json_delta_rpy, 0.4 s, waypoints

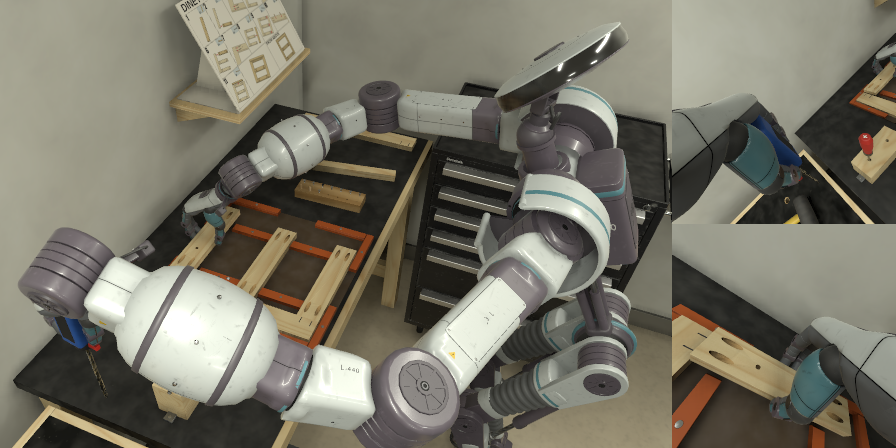R 888 118 48, -1 1 -100, 100 -2 -1, 52, tips 20 22 153, 29 94 155, 6 95 154. L 707 706 425, 1 -1 -100, -95 31 -1, 34, tips 28 -31 153, 29 -88 155, 6 -84 154. Base. Camera 151 1097 1154, 26 -70 -66, -93 -37 3

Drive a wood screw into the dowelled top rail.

{"right": {"position": {"x": -0.2, "y": 0.7, "z": -14.8}, "rotation": {"roll": 0.5, "pitch": 0.0, "yaw": 0.0}, "grip": 0.31, "thumb": {"thumb_x": 2.6, "thumb_y": 35.6, "thumb_z": -9.8}, "index": {"index_x": -0.3, "index_y": -23.8, "index_z": -5.1}, "middle": {"middle_x": 0.1, "middle_y": -12.7, "middle_z": -3.1}}, "left": {"position": {"x": -0.4, "y": -0.2, "z": 1.5}, "rotation": {"roll": 0.0, "pitch": -0.1, "yaw": -0.1}, "grip": 0.16, "thumb": {"thumb_x": -0.9, "thumb_y": -35.1, "thumb_z": -12.1}, "index": {"index_x": 0.8, "index_y": 24.7, "index_z": -7.3}, "middle": {"middle_x": 0.6, "middle_y": 13.1, "middle_z": -5.2}}, "base": {"forward": 0.0, "left": -0.1, "turn_left": 0.0}}
